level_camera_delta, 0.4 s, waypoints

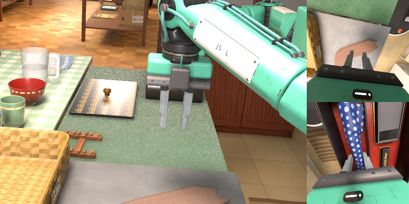R 157 478 1551, 0 100 0, -100 0 0, 32. L 62 316 755, 0 100 0, 100 0 -1, 28. Base. Camera 1229, 3 35 94, 100 -8 0

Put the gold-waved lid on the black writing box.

R499479500500500500500 L500500500500500500500 B500500500
